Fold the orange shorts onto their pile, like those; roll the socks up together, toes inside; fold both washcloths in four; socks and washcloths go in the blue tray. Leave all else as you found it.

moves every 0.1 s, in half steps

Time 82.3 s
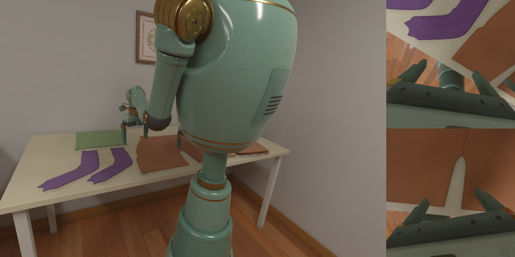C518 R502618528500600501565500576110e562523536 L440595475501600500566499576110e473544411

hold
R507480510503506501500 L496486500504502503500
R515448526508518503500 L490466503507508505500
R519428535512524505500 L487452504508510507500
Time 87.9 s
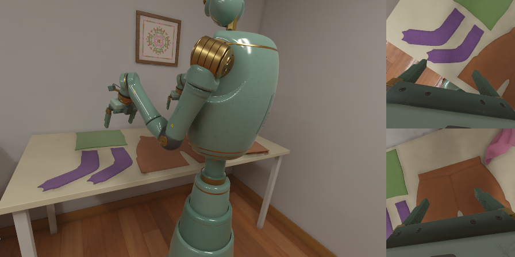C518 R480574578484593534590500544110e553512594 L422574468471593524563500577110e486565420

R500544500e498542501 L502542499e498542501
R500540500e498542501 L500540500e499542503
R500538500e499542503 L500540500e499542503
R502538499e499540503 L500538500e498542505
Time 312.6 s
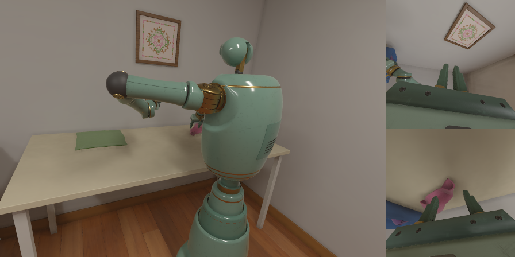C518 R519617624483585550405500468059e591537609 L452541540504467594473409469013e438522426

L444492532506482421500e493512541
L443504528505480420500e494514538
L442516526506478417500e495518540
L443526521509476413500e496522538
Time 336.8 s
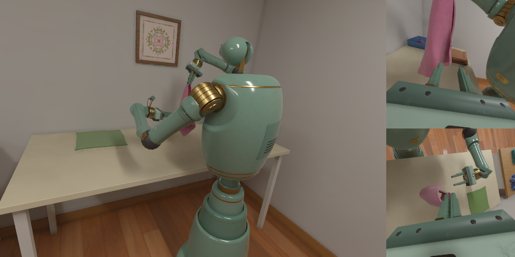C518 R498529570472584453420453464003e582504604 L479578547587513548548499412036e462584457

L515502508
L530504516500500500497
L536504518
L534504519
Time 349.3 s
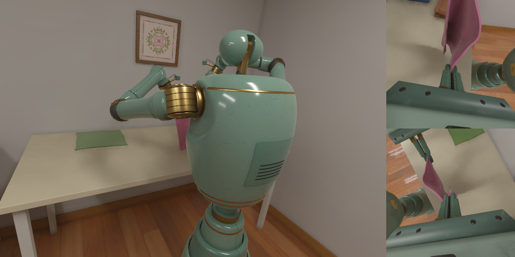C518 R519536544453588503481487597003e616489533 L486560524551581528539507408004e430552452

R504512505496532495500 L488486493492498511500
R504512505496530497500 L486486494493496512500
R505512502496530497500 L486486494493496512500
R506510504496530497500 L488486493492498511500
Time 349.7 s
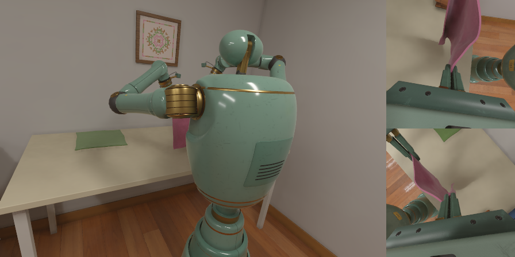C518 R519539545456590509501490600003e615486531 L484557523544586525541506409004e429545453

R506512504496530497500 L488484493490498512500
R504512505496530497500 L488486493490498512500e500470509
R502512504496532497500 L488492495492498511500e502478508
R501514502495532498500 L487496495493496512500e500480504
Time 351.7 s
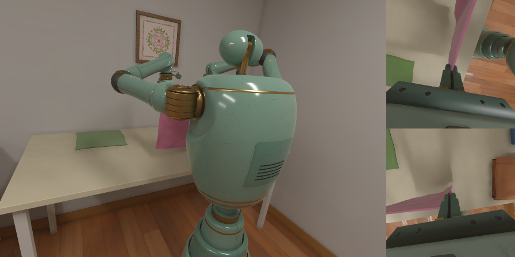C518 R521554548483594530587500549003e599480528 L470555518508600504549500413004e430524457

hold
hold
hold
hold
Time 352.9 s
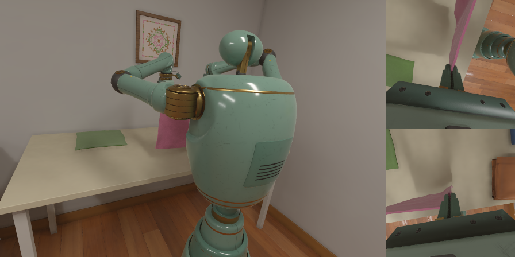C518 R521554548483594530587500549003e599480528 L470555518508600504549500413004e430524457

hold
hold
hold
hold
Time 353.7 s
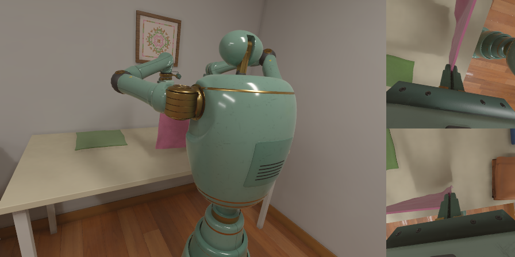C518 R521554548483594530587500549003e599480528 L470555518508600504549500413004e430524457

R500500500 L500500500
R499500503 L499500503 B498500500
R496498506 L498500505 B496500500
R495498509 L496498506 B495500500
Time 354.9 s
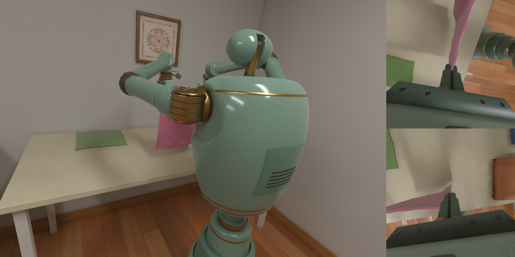C518 R521554548483594530587500549003e599484522 L470555519508600504549500413004e439524453

R486498527 L486500527 B484500500
R486498527 L486500525 B484500500
R486498525 L485498523 B485500500
R487500524 L487498524 B486500500
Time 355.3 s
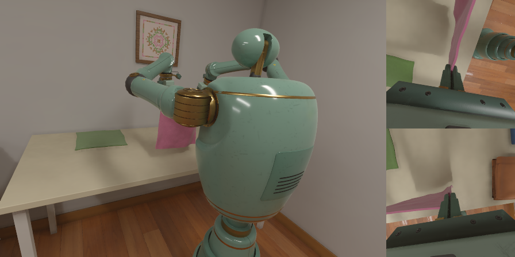C518 R521554548483594530587500549003e599486517 L470555518508600504549500413004e446524451

R489500523 L489498523 B487500500
R490500521 L490500521 B488500500
R491498518 L490498516 B489500500
R492498515 L491498513 B491500500
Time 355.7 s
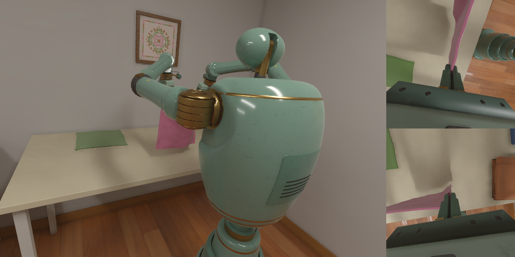C518 R521554548483594530587500549003e599489514 L470555518508600504549500413004e452524449

R494498510 L492498511 B493500500
R495500509 L495500509 B495500500
L498500505 B497500500
hold
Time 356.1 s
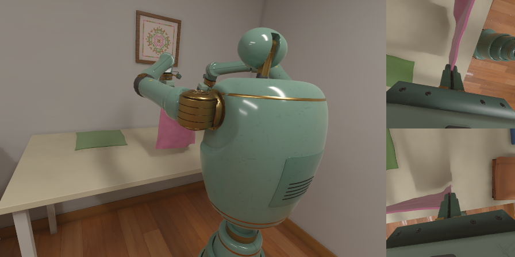C518 R521554548483594530587500549003e599490512 L470555519508600504549500413004e455523448

R500498500
R500498500
hold
hold
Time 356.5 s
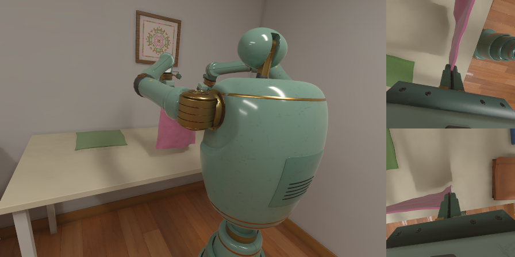C518 R521554548483594530587500549003e599490512 L470555519508600505549500413004e455523448

hold
hold
hold
hold
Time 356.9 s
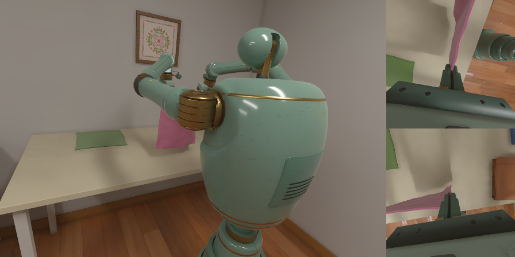C518 R521554548483594530587500549003e599490512 L470555519508600505549500413004e455524448

hold
R508514485497500499500 L506514486
R517530472494500496500 L512530474
R520536468494502496500 L515538471
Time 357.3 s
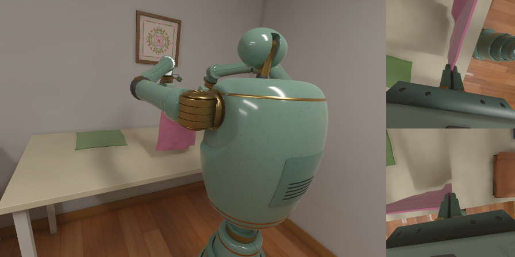C518 R523557545484595528587500549003e600490512 L471558516508600505549500413004e452526446

R520534468494502496500 L515536471
R519534466493500495500 L516538470
R520534468491500495500 L516538470
R518532473494500496500 L514532473500500500500
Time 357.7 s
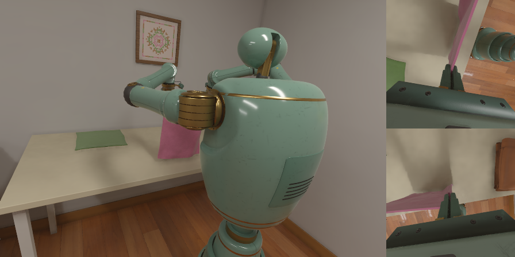C518 R527566538487597523587500549003e602491513 L475568509507600505549501413004e447532442

R514526478496500497500 L510526479503500501500
R510524479496502497500 L511524481504500503500
R510524479495502498500 L510522479504500503500
R513522480495500498500 L510524479504500503500
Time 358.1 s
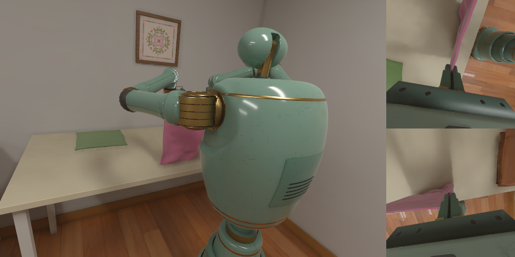C518 R529571534489597520588500548003e602493514 L477572505506600507549504413004e444537438

R514522480496500497500 L510524479
R514526475496500497500 L514526475503500501500
R518528469 L518528469
R519528466497500499500 L518528464503498501500
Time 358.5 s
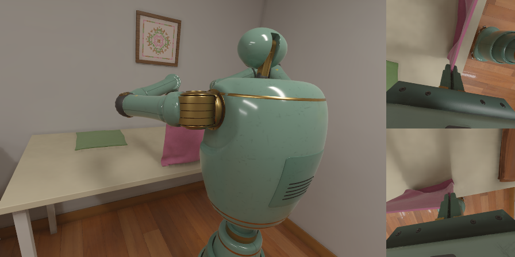C518 R532577528490598518587500549003e604494515 L480579500505599510549506413004e442541434

R521526465e512520510 L519526466
R521528465499500498500 L519528466501500502500e493526481
R520528468497500499500 L517530467
R519528466496500497500 L516528465501500502500
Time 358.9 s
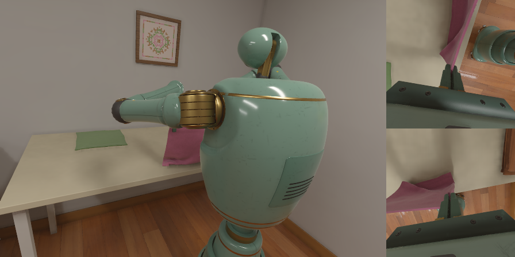C518 R536583521491598516587500549003e606497516 L484585493504599511549508413004e440546430

R518528464 L516528465
R516528465 L517530467
R517530467e502520508 L515530468500500500500
R516530470e506530513 L514530469
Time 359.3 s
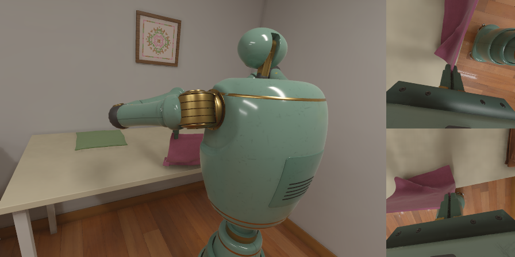C518 R540590514491598515587500549003e606499517 L488592486503599512549509413004e439550426

R516530470e503524510 L514530469
R515528468e496518506 L514530469
R515528466e494514505 L515530468
R515530468 L515530468
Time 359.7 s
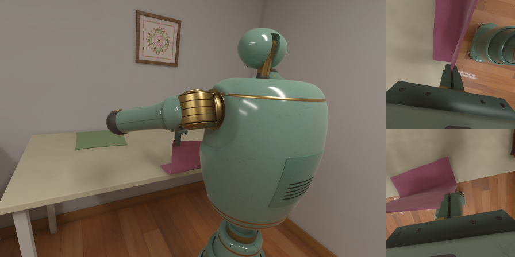C518 R543597506491598515587500549003e605504519 L491599478503599512549509413004e438555422

R515528471 L512528470
R509518482 L506518481
hold
hold
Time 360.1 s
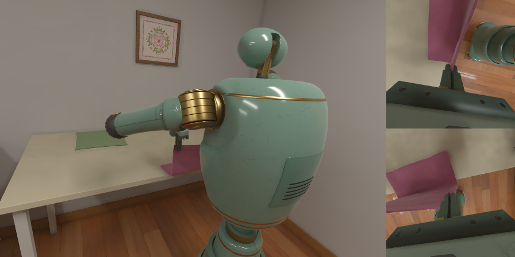C518 R545601503491598515587500549003e604506520 L493602475503599512549508413004e438558419

R500498500
hold
hold
hold
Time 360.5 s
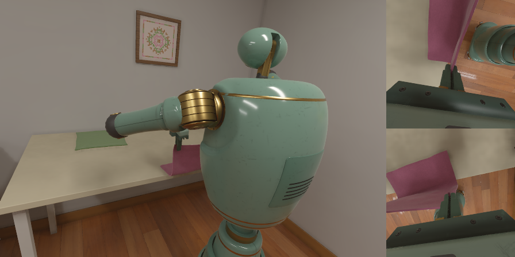C518 R545601503491598515587500549003e603506520 L493602475504599512549508413004e438558419

hold
hold
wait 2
R495510512498508492500 L494508505493498495500
R485518523497514484500 L486518512484498490500
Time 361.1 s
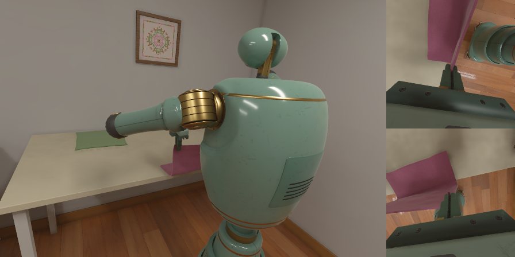C518 R544601503492599515588499548003e602506519 L493603475504599511549508413004e438558419

R480522528495516480500 L481522516479498490500
R480522528495518480500 L481522516479496490500
R480522528496518482500e457528499 L483520515479496488500e503502505
R481522525496516482500e464540500 L485520514479498488500e512508516
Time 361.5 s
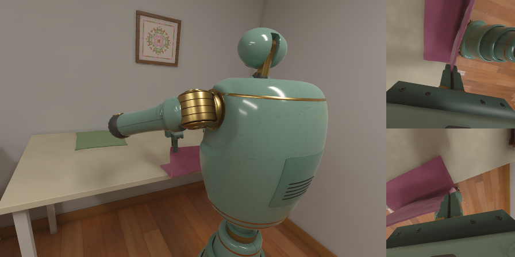C518 R540606510510599510593487535003e591510519 L488608479514599494551488415004e440558422

R481524525498514483500e461538497 L485524514479498490500
R484530526500514482500 L484528512482498491500
R483530524500514482500 L484530512483498493500
R483530524501514484500e457546490 L486530512483498493500
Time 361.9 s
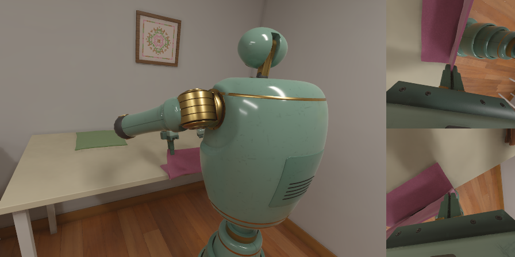C518 R535613516524597507593475525003e581518517 L485614482521596480550472418004e444561427

R483530524499514485500e464556491 L486528513482496491500
R485532523499514485500e467556487 L486528513482498491500
R486532520502512486500e465558484 L486530512484498495500
R488534517502510486500e465556479 L488534508487498495500
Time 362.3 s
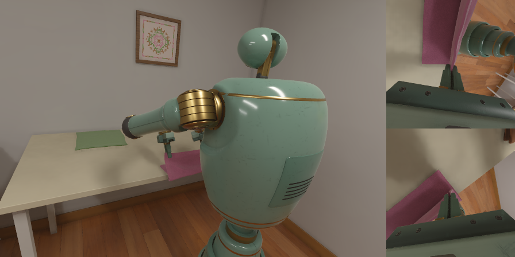C518 R532620521536593502592464516003e574531514 L482621485528590468550458424004e449562433

R488536517503508487500e464556476 L490534507488498495500
R486536518503508487500e465560470 L489534510488500495500
R487536520503508487500e462562463 L489534510487500495500
R488534517504508489500e461558457 L491532509487498495500
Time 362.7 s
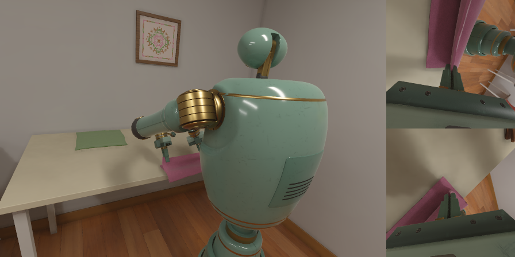C518 R529628525545589500589455510003e565544508 L479629487532585459548448429004e457565439

R495520509504506494500 L494518505
hold
R500498500
L499500498500500500500
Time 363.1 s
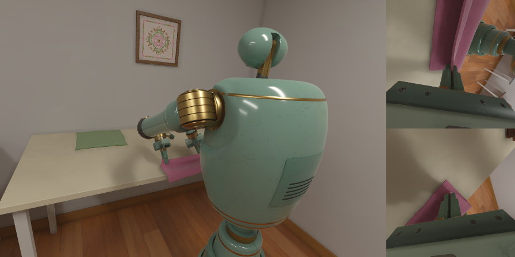C518 R528630526547588500588453507003e562549504 L479631488534584457548445431004e461565442

L499500498
hold
hold
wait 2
R502498499
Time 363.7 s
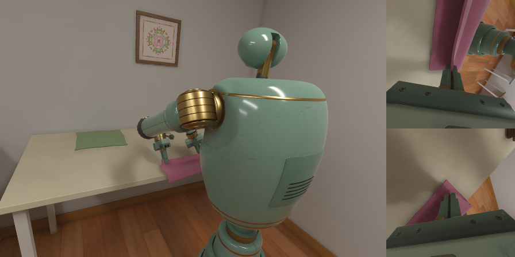C518 R528630526547588500588453507003e562549504 L478631488534584457548445431004e461565442

hold
hold
R502500499499500498500
hold
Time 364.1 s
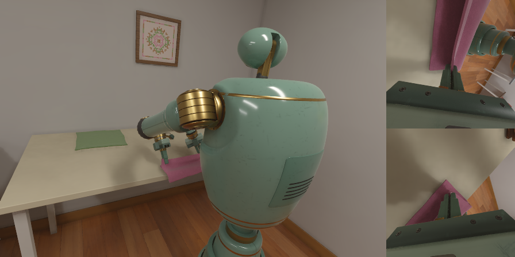C518 R528630526548588499588452507003e562549504 L478631488534584457548445431004e461565442

R502500499500498500510 L501500497500500500505
R504502498500498500506
R505502497500500500503 L502502499500500500508
R505504496 L502502499
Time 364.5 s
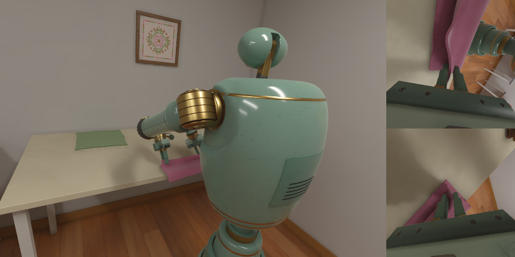C518 R529631526548588500588452508014e563549504 L479632488534584457548445431014e461565442

R502498499502500499503 L499498503500500500503
R495488504 L495488507
R490482507 L492480511
R488482508 L492480511
